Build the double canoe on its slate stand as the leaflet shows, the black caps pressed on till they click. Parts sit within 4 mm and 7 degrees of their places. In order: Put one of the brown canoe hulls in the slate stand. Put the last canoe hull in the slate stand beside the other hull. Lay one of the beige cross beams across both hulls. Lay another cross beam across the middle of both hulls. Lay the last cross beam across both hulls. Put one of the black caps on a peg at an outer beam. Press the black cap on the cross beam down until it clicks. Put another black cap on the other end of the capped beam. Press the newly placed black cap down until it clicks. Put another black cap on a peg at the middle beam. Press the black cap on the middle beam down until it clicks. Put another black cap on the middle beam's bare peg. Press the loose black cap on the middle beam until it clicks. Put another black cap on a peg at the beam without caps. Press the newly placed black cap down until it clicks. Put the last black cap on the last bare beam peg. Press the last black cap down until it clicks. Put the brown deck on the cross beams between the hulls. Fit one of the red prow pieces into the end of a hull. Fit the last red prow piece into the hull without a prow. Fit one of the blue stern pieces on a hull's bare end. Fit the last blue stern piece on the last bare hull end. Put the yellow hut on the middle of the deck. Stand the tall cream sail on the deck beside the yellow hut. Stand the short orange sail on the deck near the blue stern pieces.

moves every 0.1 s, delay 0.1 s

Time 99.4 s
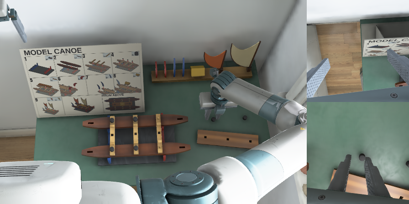C565 R557832386499600500600501506030e599720326 L379752419500600500599500514128e337698346

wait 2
R499499500
hold
R499500499
R499505499
R499510499
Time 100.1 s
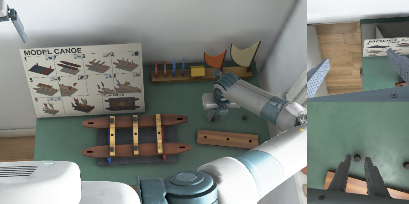C565 R558834386500600500600500506030e599720326 L379752419500600500599500514128e337698346

R498514499
R499513499
R499508499
R500503499
hold
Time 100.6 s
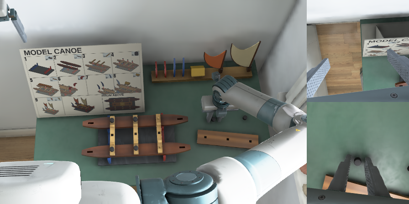C565 R558839386500600500600500506030e597723327 L379752419500600500599500514128e337698346

hold
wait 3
R498498499
hold
R498498499
hold
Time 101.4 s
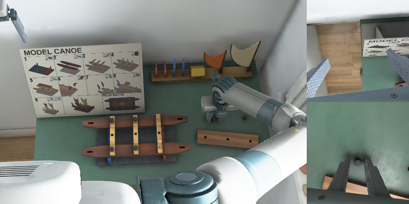C565 R558839386500600500600500506030e597723327 L379752419500600500599500514128e337698346

hold
R499499499500500500470
hold
hold
hold
hold
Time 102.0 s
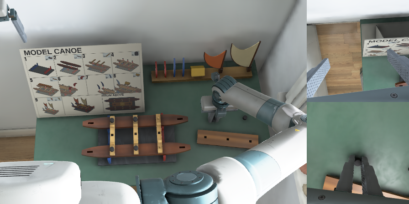C565 R558839386499600500600501506015e597723327 L379752419500600500599500514128e337698346

hold
R498492498
R494483495
R483473489
R472467481
R462464475
R456464471e502493503
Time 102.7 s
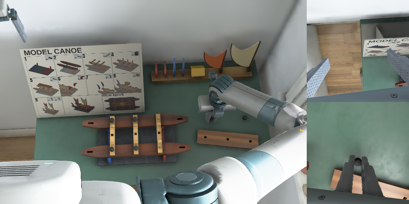C565 R551830382500600501600500506015e600719325 L379752419500600500599500514128e337698346

R453467469
R451471468
R449475467499500500500
R448479466
R447482466
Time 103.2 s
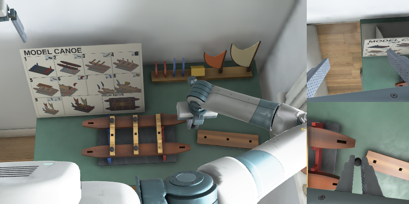C565 R530817369500600501600500506015e598721327 L379752419500600500599500514128e337698346

R447485466
R451487468e476522515
R457490472500501500500e476520515
R468492479
R478494485
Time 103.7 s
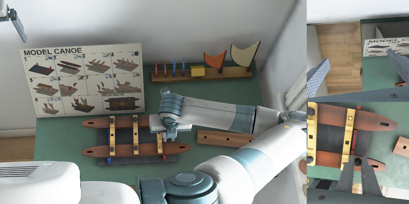C565 R509811356500600500600500505015e589730333 L379752419500600500599500514128e337698346

R488496491
hold
hold
hold
hold
hold
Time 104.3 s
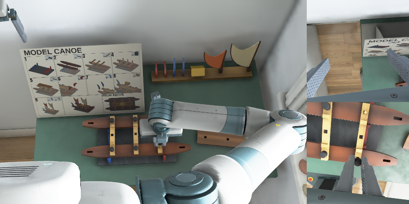C565 R505810353500600500600500505015e587731334 L379752419500600500599500514128e337698346

R500500499
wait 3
R500503496
R500507494
R500510494
R500511497
R500511499
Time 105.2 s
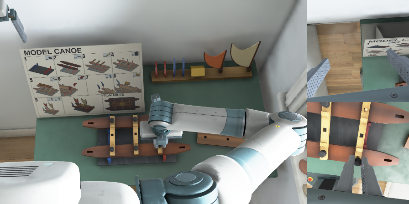C565 R505813352500600500600500505015e587733332 L379752419500600500599500514128e337698346

R500511499
R500509499
R500507499
hold
hold
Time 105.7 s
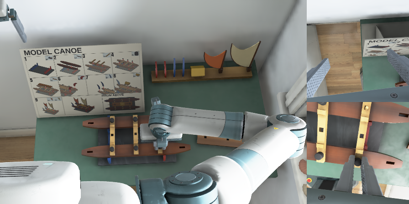C565 R505817352500600500600500505015e586734331 L379752419500600500599500514128e337698346

hold
R500500499500500500510
R500500499500500500507
hold
hold
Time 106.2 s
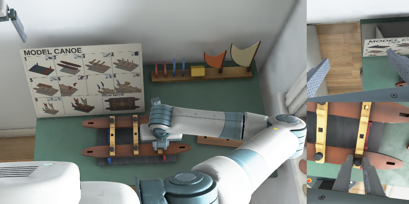C565 R505818352500600500600500505022e586734331 L379752419500600500599500514128e337698346

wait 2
R499496499
R499491499
R499488499
R498488499
R494491499
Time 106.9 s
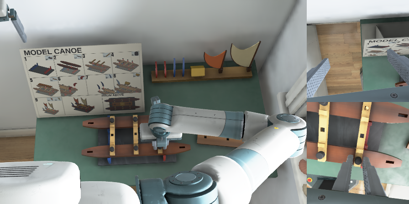C565 R505815352500600500600500505022e586733332 L379752419500600500599500514128e337698346

R488495498
R487500498
R491505498
R496511499
R499517499
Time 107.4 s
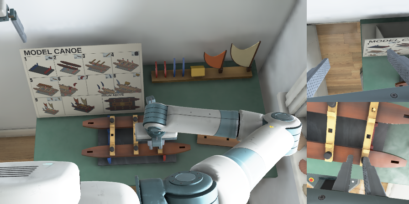C565 R501815352500600500600500504022e583736333 L379752419500600500599500514128e337698346

R500519499
hold
R501513499
R501501498
R501496498
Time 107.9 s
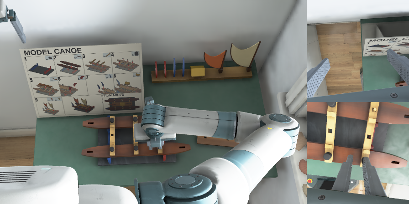C565 R501815352502600500600498505022e582736334 L379753419500600500599500514128e337698346

R500495498
hold
hold
hold
hold
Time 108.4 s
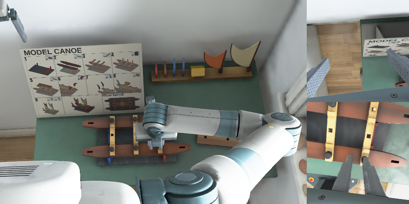C565 R501814351500600500600500505022e583736333 L379752419500600500599500514128e337698346

R507496503500500500508
R516494507
R530493512e521477496
R540496515
R550502519
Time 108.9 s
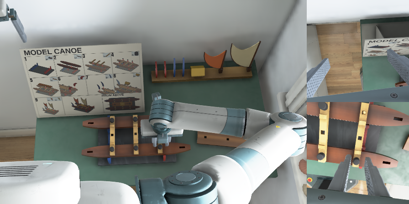C565 R510812355500600500600500505030e590729332 L379752419500600500599500514128e337698346

R556508523
R560513525500499500500
R561515525
R561516525
R560516524
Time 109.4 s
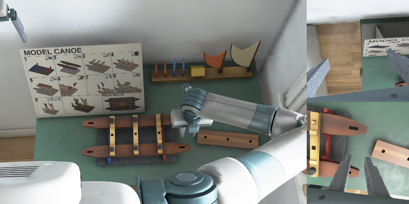C565 R535818366500600499600500506030e602718323 L379752419500600500599500514128e337698346

R560517524
R560516524e509486494
R561516525
R560516525
R560517524
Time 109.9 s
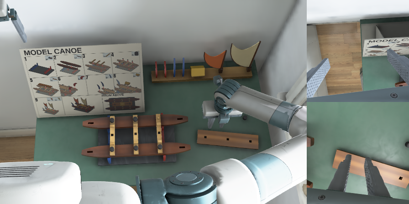C565 R562826377500600499600500506030e606712320 L379752419500600500599500514128e337698346

R559516524
R555514522
R549512520
R537509515
R526506510
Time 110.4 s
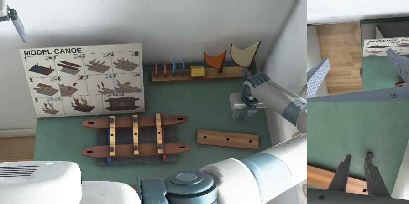C565 R585832386499600499600501505030e605713321 L379752419500600500599500514128e337698346

R513503505
hold
hold
hold
hold
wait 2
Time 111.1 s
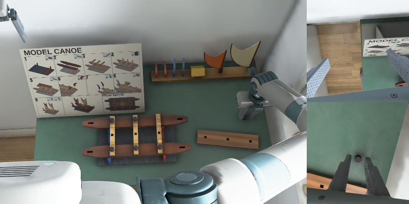C565 R589833388500600500600500506030e604714321 L379752419500600500599500514128e337698346

R499498498
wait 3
R499505499
R499511500
R499514499
R500512499
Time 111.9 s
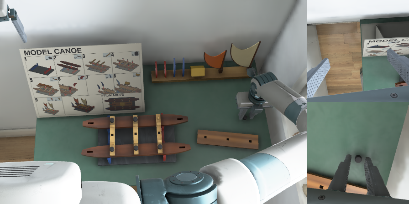C565 R588836388500600500600500505030e603716322 L379752419500600500599500514128e337698346

R500508499
hold
R499500499
hold
hold
R500498499500500500470
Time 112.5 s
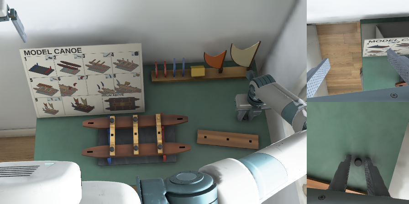C565 R589839388500600500600500505030e602718322 L379752419500600500599500514128e337698346

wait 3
R499499499
hold
hold
R496492498
R491485498
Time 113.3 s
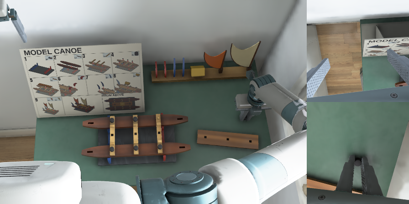C565 R589839388500600500600500505015e602718322 L379752419500600500599500514128e337698346

R477479497e504489502
R462477496e502491505
R449477494
R443477494
R440478494500500500500
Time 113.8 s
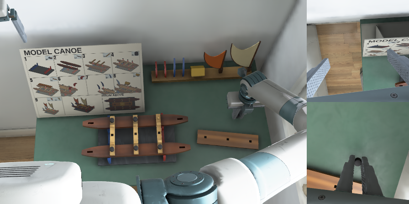C565 R575830386500600500600500505015e604714323 L379752419500600500599500514128e337698346

R440478493
R440478493
R440478493
R439480494
R439481494e480512522
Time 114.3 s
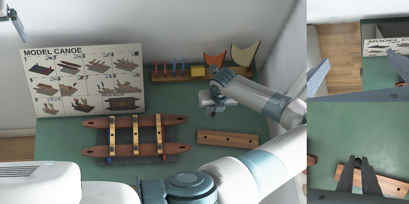C565 R549821384500600500600500505015e600717328 L379752419500600500599500514128e337698346

R438482494e477513524
R439483494e474514525
R439485492
R439485493
R444487493
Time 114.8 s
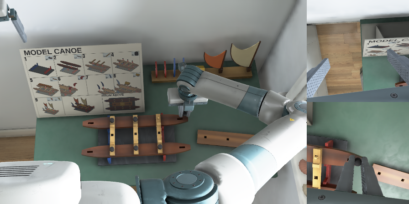C565 R519814382500600500600500505015e589723338 L379752419500600500599500514128e337698346

R451488495
R463491496
R475494497
R487497497
hold
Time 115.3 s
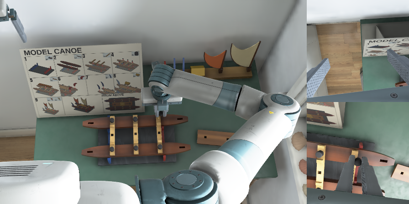C565 R504810380500600500600500505015e580728344 L379752419500600500599500514128e337698346

hold
R500499499
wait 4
R501500499
hold
hold
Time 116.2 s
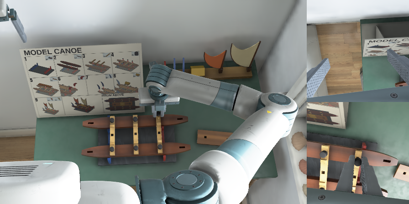C565 R504810380500600500600500505015e580728344 L379752419500600500599500514128e337698346

R500499499
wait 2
R500503497
R500507494
R500510494
R500510496
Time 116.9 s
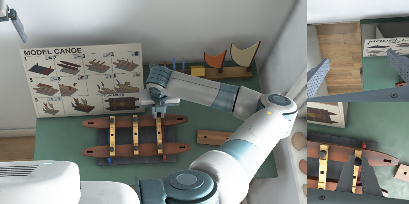C565 R504813379500600500600500505015e580729343 L379752419500600500599500514128e337698346

R500510499
R500510500
R499509499
R499507499
hold
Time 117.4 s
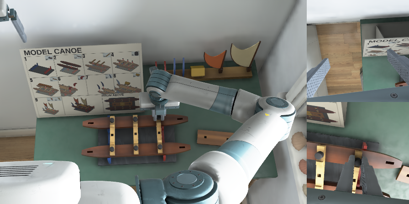C565 R504817379500600500600500505015e579731342 L379752419500600500599500514128e337698346

hold
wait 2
R500499499500501500510
R500499499500501500507
hold
hold
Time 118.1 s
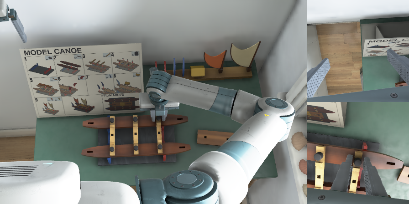C565 R504818379500600500600500505022e579732342 L379752419500600500599500514128e337698346

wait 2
R500497499
R500492499
R499488499
R497487499e499494506
R493490498
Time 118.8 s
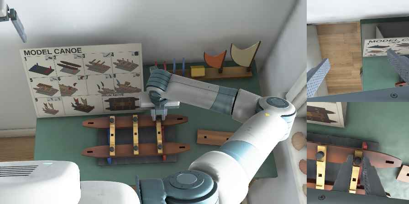C565 R504815379500600500600500504022e579730343 L379752419500600500599500514128e337698346

R489494498
R488499498
R491505499
R496511499
R499518499
